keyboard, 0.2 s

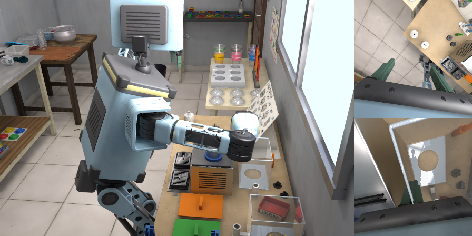R 269 988 1337, 0 100 0, 99 0 -13, 4. L -28 708 1859, 0 100 0, 35 0 -94, 92. Base. Camera 1109, -2 50 87, 100 3 0

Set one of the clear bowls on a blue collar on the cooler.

R> r1 x4
